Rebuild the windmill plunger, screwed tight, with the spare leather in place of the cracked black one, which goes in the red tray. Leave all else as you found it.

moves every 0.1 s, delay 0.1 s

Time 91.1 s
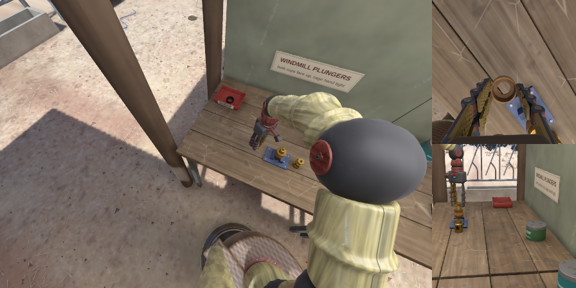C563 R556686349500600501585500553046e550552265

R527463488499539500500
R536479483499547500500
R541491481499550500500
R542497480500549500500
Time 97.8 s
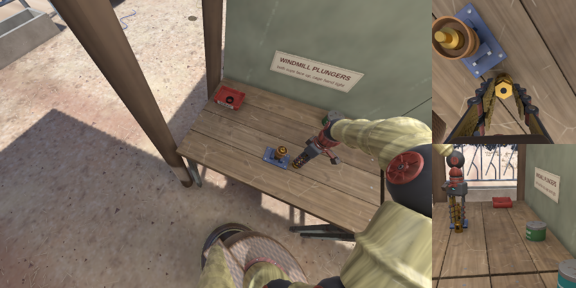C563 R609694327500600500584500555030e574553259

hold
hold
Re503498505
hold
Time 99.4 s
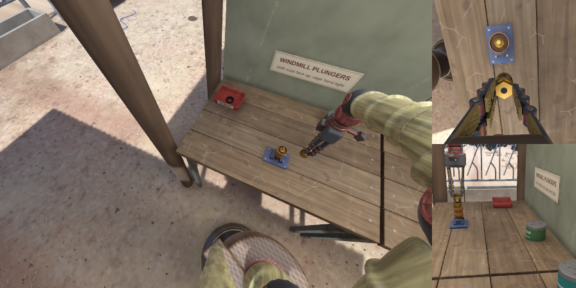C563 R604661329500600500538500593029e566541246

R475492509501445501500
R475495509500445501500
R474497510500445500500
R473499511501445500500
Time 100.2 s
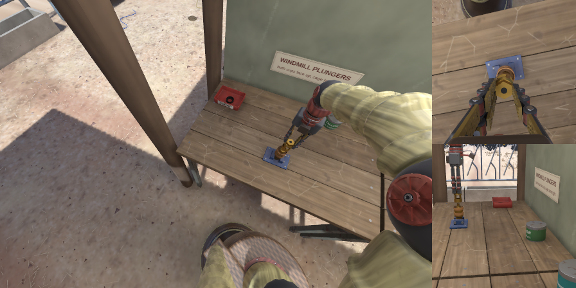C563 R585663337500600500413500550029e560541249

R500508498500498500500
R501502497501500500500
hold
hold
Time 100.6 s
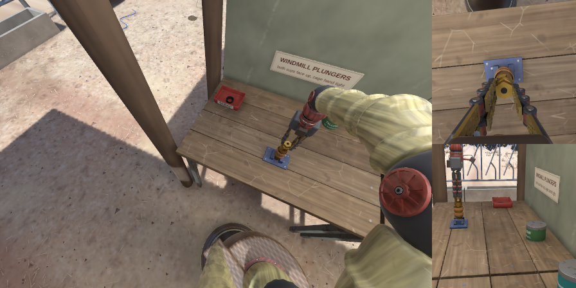C563 R584667337500600500411500546029e560543251

hold
R500500499
R499502499
R499504499
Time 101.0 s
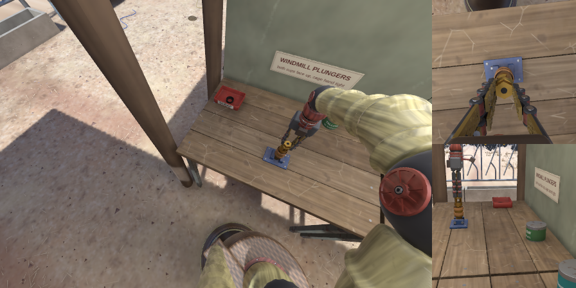C563 R584668337500600500411500546029e560543251

R500504498
R500504498
R500503498
R500501499
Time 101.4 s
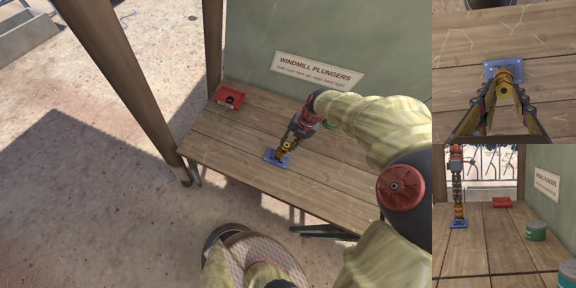C563 R584670337500600500411500546029e560544252

R500500499500500500500
hold
hold
R500500499500523500500
R500500499500546500500
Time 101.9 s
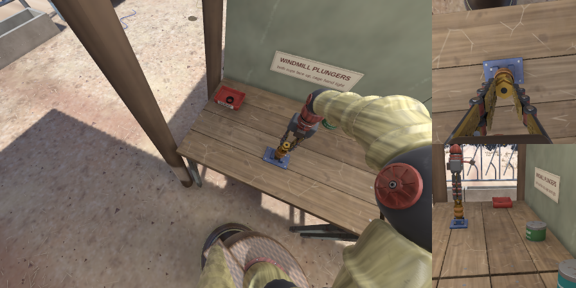C563 R584670338500600500411500546029e560544253

R500500499500559500500
R500500499499560500500
R500500499499561500500
R500500499499561500500
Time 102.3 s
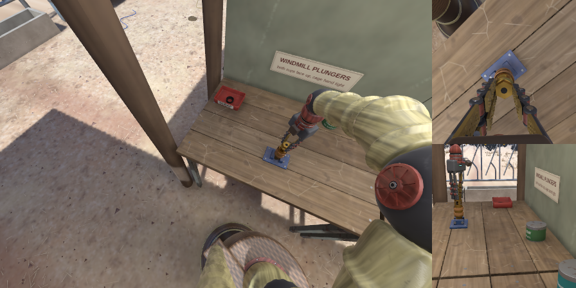C563 R584670338500600501463499593029e560544253

R500500499499561500500
R500500499499560500500
R500500500499560500500
R500500500499561500500
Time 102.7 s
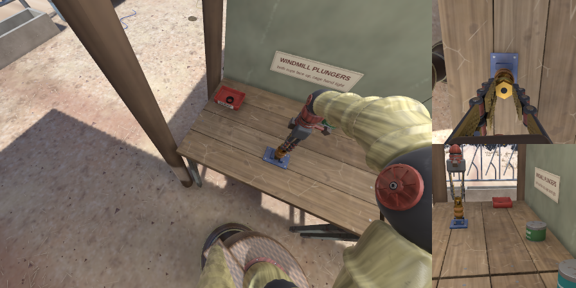C563 R584671338500600501545499590029e561544253

R500500500499561500500
R500500500499561500500
R500500500500560500500
R500500500500560500500
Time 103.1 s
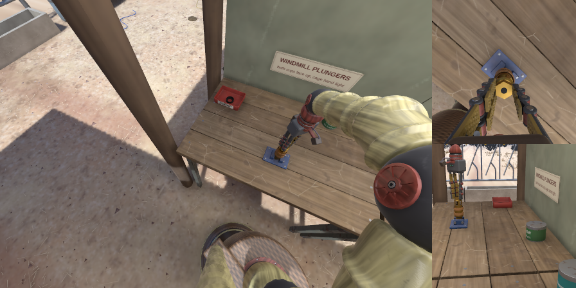C563 R584671338500600500596500527029e561544253

R500500500500561500500
R500500500500561500500
R500500500500561500500
R501500499500560500500
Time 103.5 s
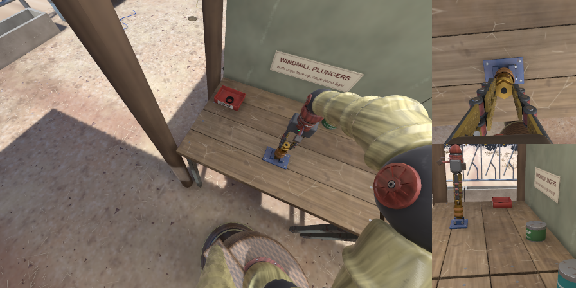C563 R584671338500600500584500446029e561544253

R501500499500560500500
R501500499499561500500
R501500499499561500500
R500500499499561500500
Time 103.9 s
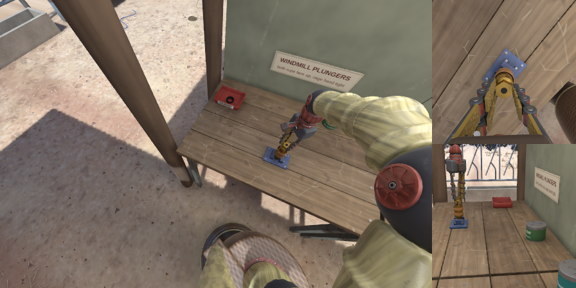C563 R584671338500600501517501401029e561544253

R500500499499560500500
R500500499499560500500
R500500499499560500500
R500500498499561500500
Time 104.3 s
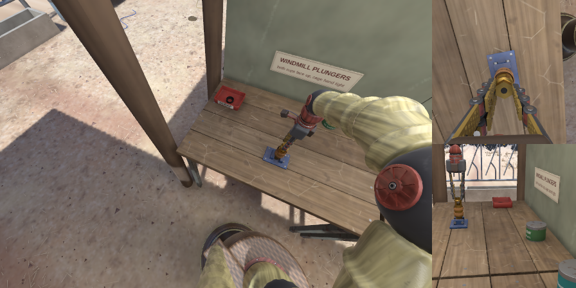C563 R584671338500600501438501422029e560544253

R500500498499561500500
R500500498499557500500
R500500498499537500500
R500500498499516501500
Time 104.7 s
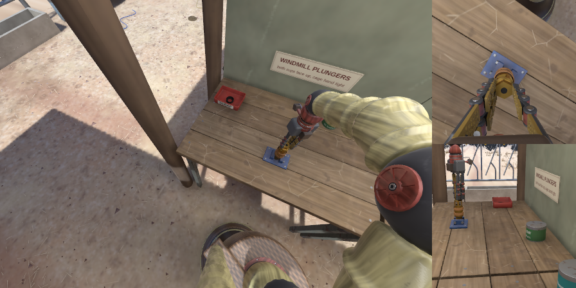C563 R584671338500600501400501492029e560544252

hold
hold
R500501498499500500514
hold
hold
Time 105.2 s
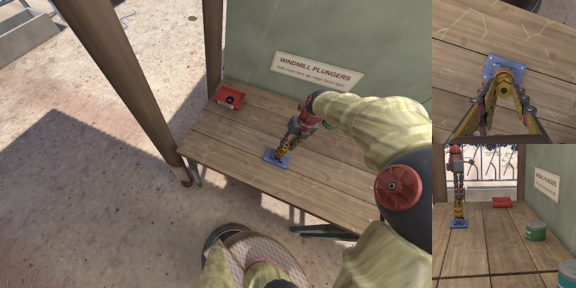C563 R584671338500600501400500506029e560544253

hold
hold
hold
R499497498500496500500
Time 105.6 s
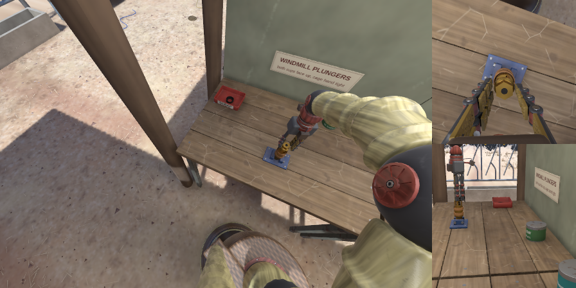C563 R584672337500600500400500506043e560544253

R499497498500476500500
R500498499501453501500
R500498499501440501500
R500498498500438500500
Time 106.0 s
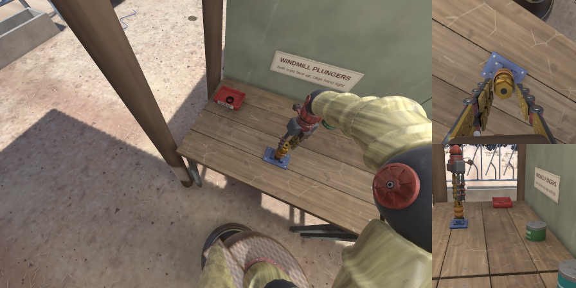C563 R584671337500600500403500475043e560544253

R500498498500438500500
R500498498500438500500
R500498499500438501500
R500498499501438501500
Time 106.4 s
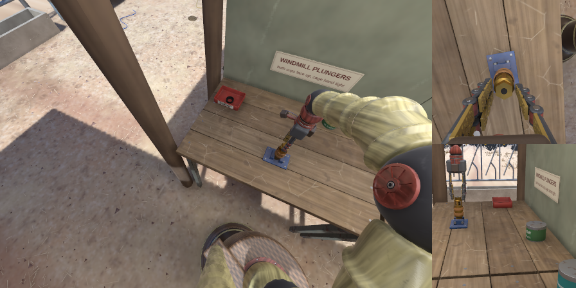C563 R584671337500600500457500410043e560544253

R500498498501438500500
R500498498501438500500
R500498498500437500500
R500498499500437500500
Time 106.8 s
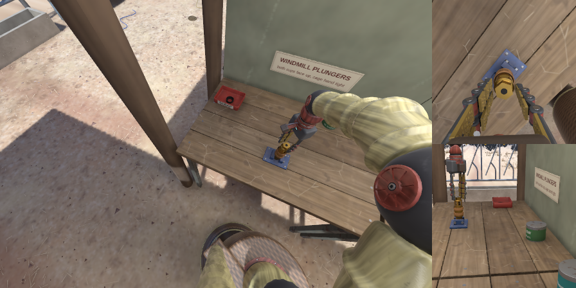C563 R584671337500600501541500409043e560544252

R500498499500438500500
R500498499500438500500
R500498498500438500500
R500498498500438500500
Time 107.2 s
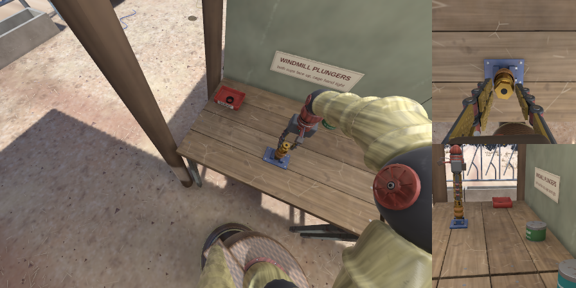C563 R584671337500600500596500473043e560544253

R499498498501438501500
R499498498501438501500
R500498498500438500500
R501498499500437500500
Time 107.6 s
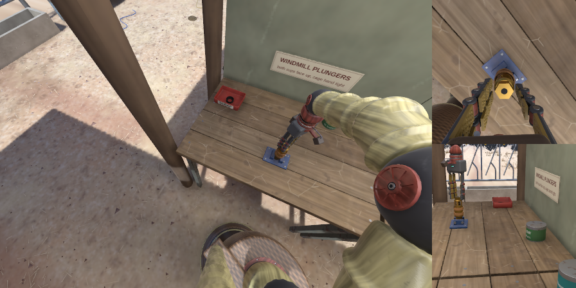C563 R584671337499600500583500556043e560544252

R500498499500437500500
R500498499501438500500
R499498498501438500500
R500498498501442501460
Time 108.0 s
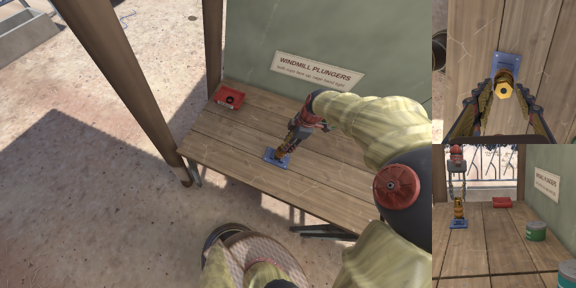C563 R584671337500600500509500600043e560544252

R500498498500462500460
R500498499500484500460
hold
R500498499500500500460
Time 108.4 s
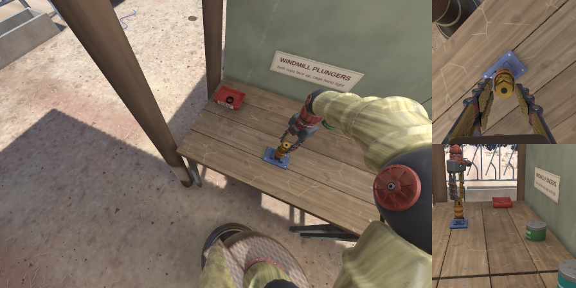C563 R584671337500600500455500589040e560544252

R500499498
hold
hold
hold
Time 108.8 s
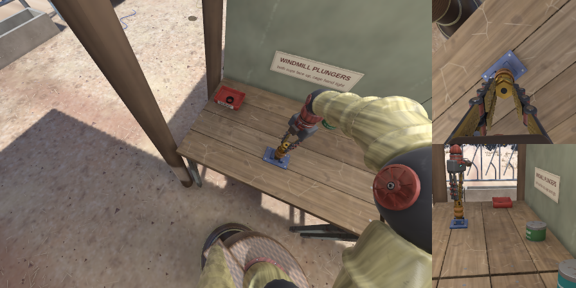C563 R584671337500600500455500589029e560544253

hold
R500498499500505500500
R500498499500525500500
R500499499500547500500
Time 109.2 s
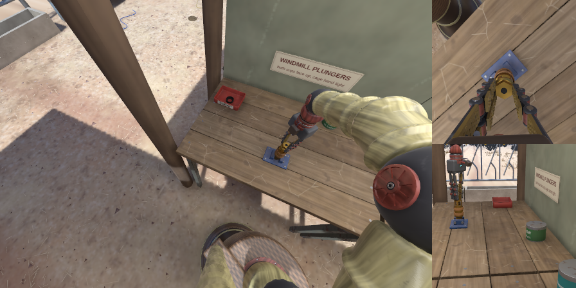C563 R584671338500600500457500590029e560544253

R500499499500559500500
R500499499500562500500
R500499499500562499500
R500499499500562499500
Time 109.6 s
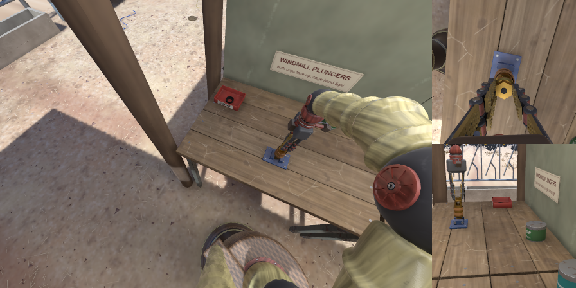C563 R584671338500600500529500596029e560544253

R500498499499562500500
R500498499499563500500
R500498499499563500500
R500498499499562500500
